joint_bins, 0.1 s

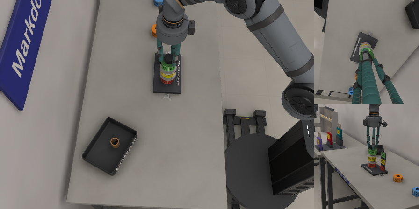R joints -22 60 50 84 -14 54 152, 550 -209 978, 0 0 -100, 41 91 0, 44. Torso joints 875. Camera 580 433 1902, 1 -44 -90, -100 -5 2

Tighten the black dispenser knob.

132 124 127 131 129 126 95 88 128
